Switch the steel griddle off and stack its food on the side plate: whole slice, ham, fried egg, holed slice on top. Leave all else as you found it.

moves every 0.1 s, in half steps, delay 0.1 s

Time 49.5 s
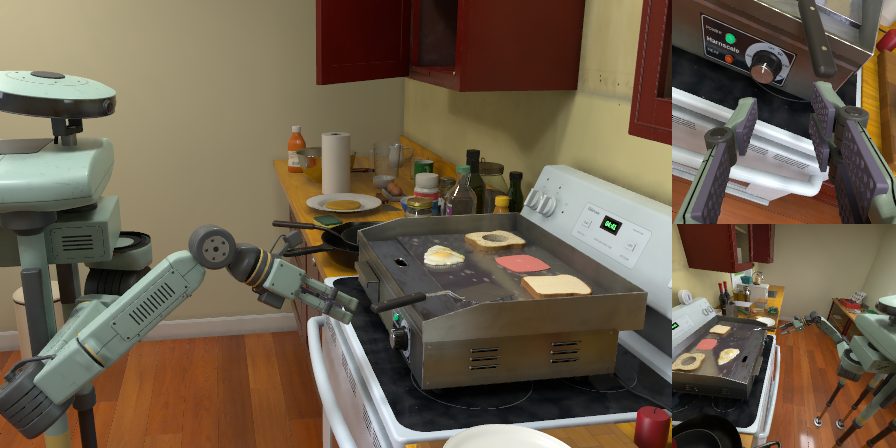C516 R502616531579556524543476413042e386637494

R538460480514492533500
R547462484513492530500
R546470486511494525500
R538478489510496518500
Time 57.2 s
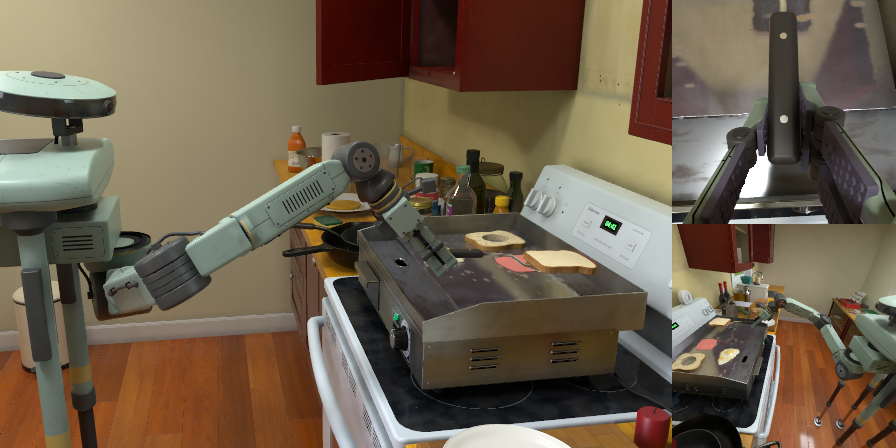C516 R547604555565576506510500400019e435596512

R442478449500520500500
R441486442502522501500e454504475
R442492434500524500500e460518473
R447498429500526500500e457516474
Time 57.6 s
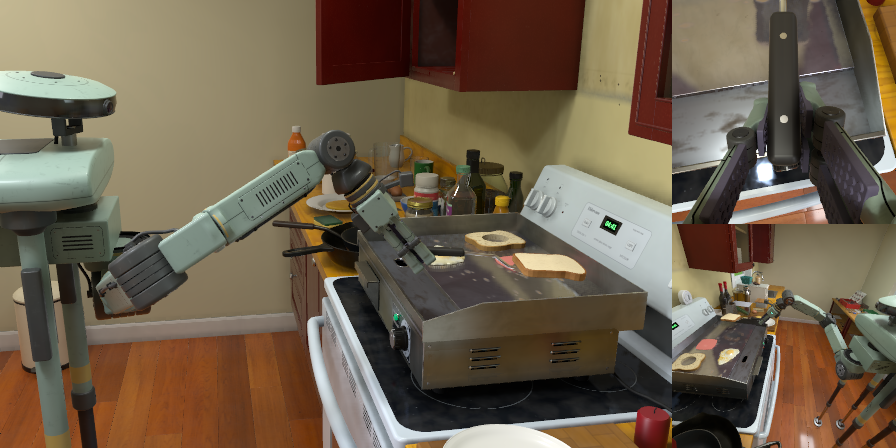C516 R535600545564577497495500400019e425597507

R450502426500528500500
R451506425500526500500
R457514421500524500500
R462522419500522500500
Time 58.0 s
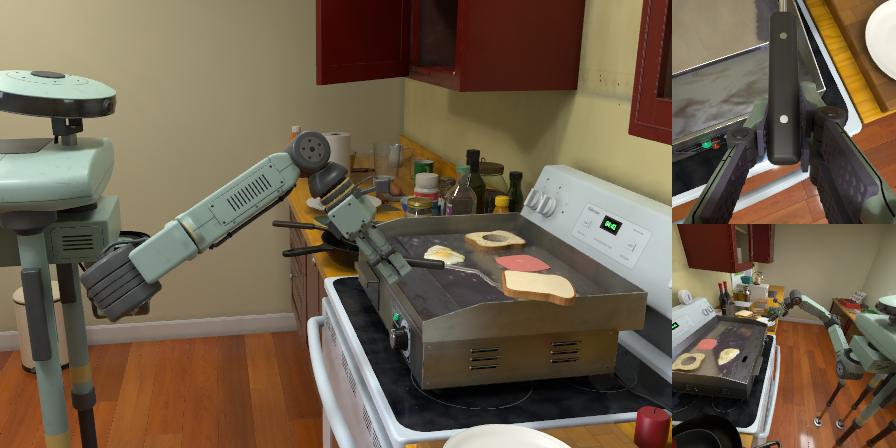C516 R525601530562577485477500403019e414598503

R470532418501520503500
R473540415501520503500
R476546412501518503500
R478548413501516503500
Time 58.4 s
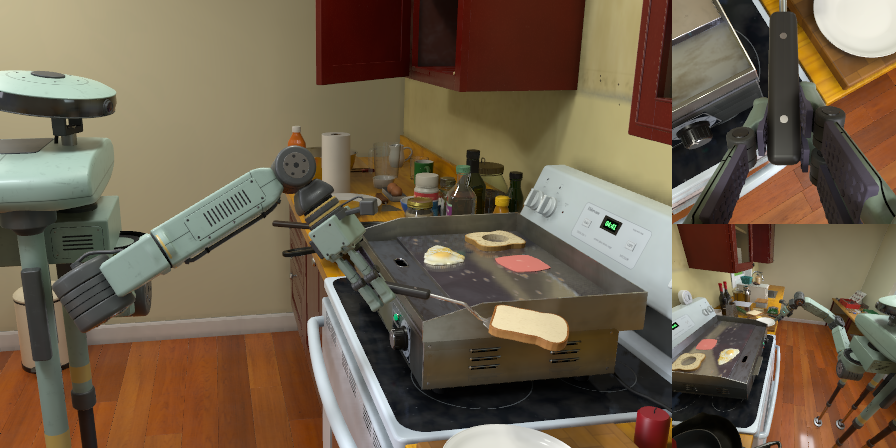C516 R519608513558578477463500407019e406602499

R480548414501516503500
R482544419501516503500
R485544427501514503500
R488544440502510505500
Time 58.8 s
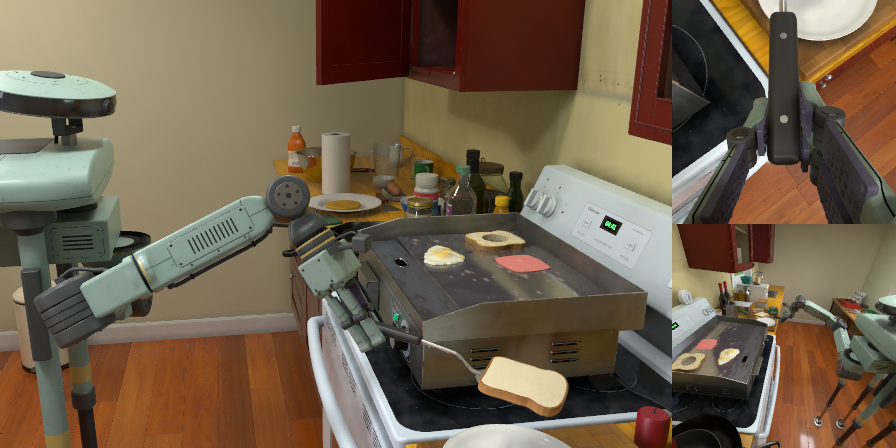C516 R515618496553581473453501412019e401607497

R495540458502508505500
R499534478504504506500
R501524489502502505500
R502516496502500505500
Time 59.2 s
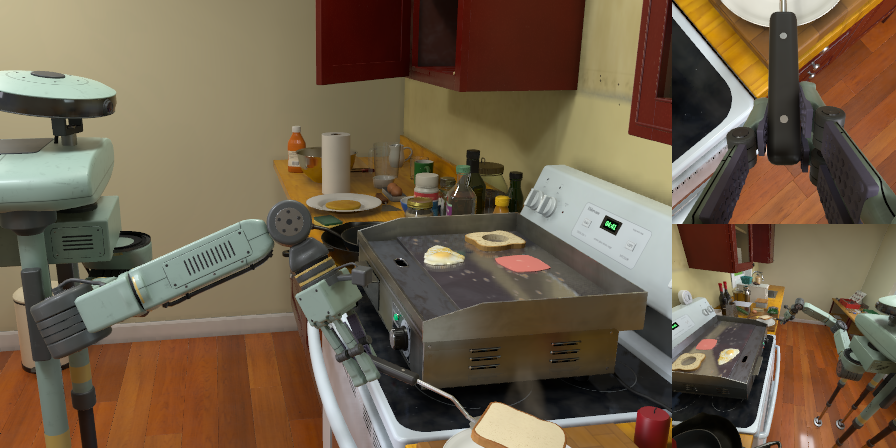C516 R514626488547584473449501414019e402610496

hold
hold
R500498500
hold
hold
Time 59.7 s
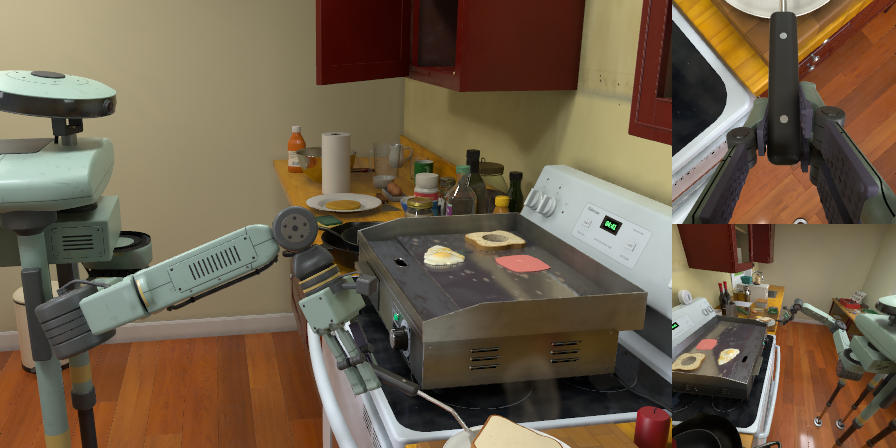C516 R514627487545585473449500414019e403610497

R505496498499500502500
R509494495503500508500
R510492493506500511500
R503490497506500511500
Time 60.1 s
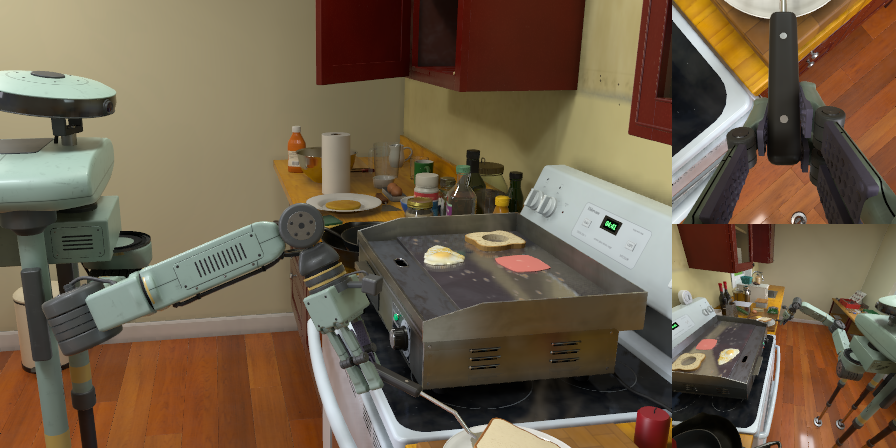C516 R515627487540588476449500414019e407607498

R489488506503500508500
R475486515502500505500
R465488519
R464488521504500502500
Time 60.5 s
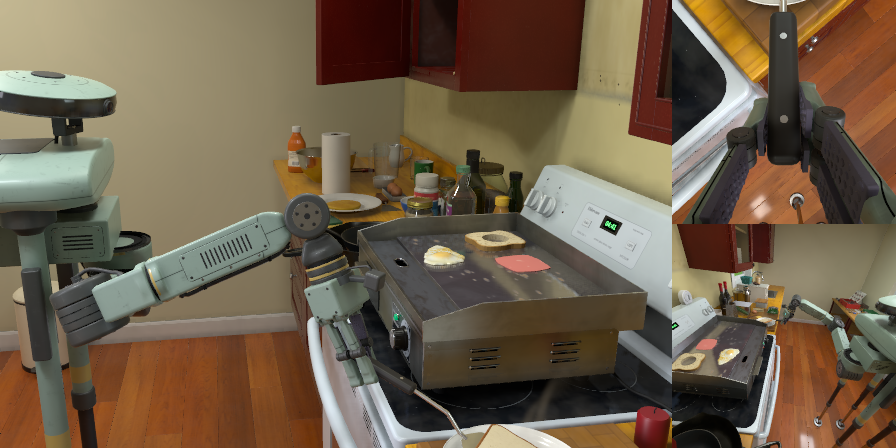C516 R511624489536591478449499414019e407605498

R462490520
R461492522501500503500
R455494526
R449496529499500497500
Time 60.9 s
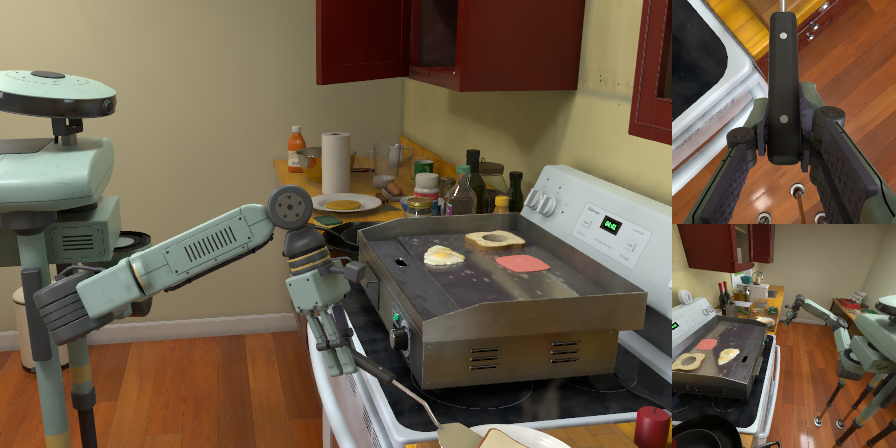C516 R503623494534591479449499414019e400604498

R444498531498500495500
R444496531498500495500
R455496526497500497500
R467498518499500497500
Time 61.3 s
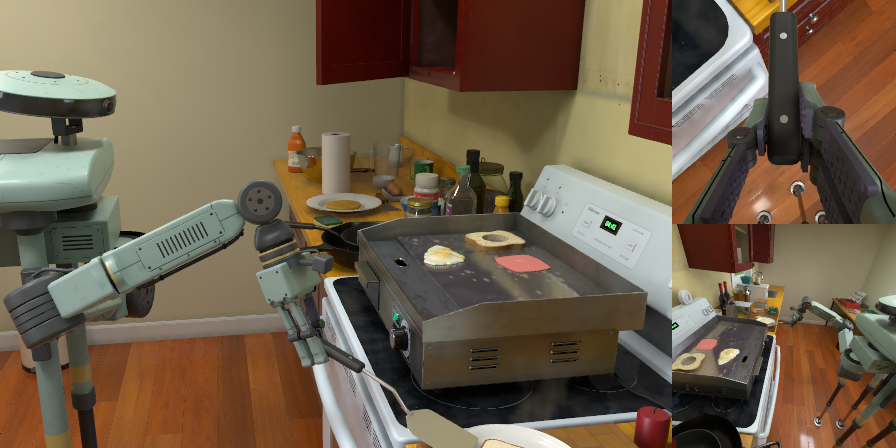C516 R492622500537590477449499414019e389605497

R482500510499500497500
hold
hold
hold
R499488502
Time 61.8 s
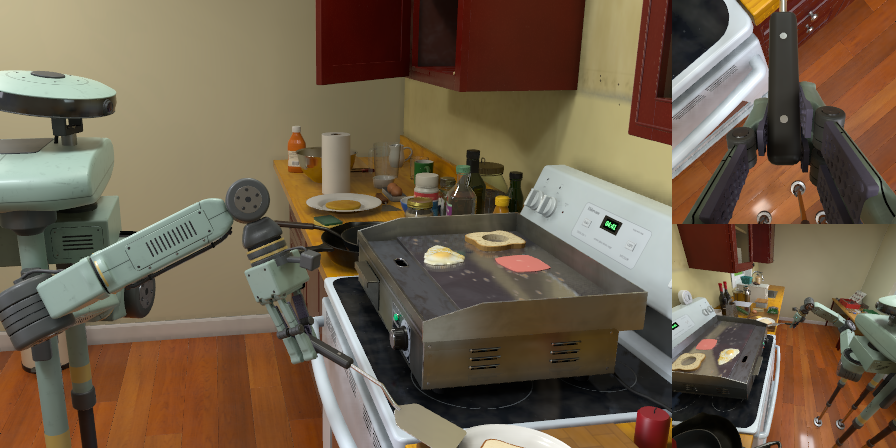C516 R490622501538590477449499414019e387606497

R498476504499498497500
R497460505498494495500
R498446508496492494500
R499428513495490491500e504482506
